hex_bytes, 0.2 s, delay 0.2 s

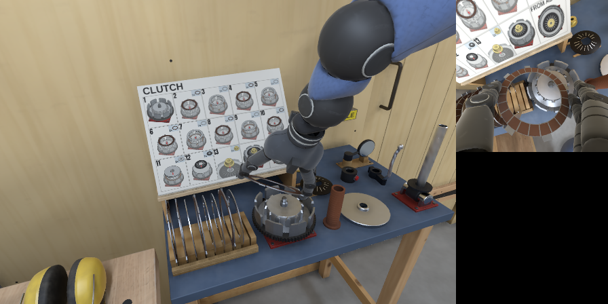R 84 360 490, -21 86 46, 95 28 -10, 138, tips 0 -74 184, 15 91 178, -15 83 181. Base. Camera 535, -3 50 87, 100 6 0

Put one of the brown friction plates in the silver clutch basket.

7C88CA8758339D652B310800800800800800800800800800800800800
